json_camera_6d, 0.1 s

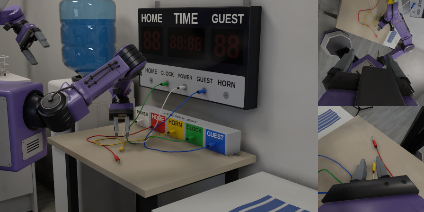R -139 99 1591, 9 79 -61, -99 3 -11, 30. L -483 -212 1709, 58 78 -24, 60 -61 -52, 94. Camera 1305, 0 -98 -21
{"right": {"position": [-0.139, 0.099, 1.591], "rotation": [0.065, -0.614, -0.787, -0.994, 0.030, -0.106], "gripper": 0.030}, "left": {"position": [-0.483, -0.212, 1.709], "rotation": [0.556, -0.155, 0.817, 0.599, -0.606, -0.523], "gripper": 0.094}}

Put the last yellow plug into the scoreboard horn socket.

{"right": {"position": [-0.139, 0.122, 1.594], "rotation": [0.069, -0.610, -0.789, -0.994, 0.026, -0.107], "gripper": 0.030}, "left": {"position": [-0.482, -0.212, 1.709], "rotation": [0.557, -0.155, 0.816, 0.599, -0.606, -0.523], "gripper": 0.094}}
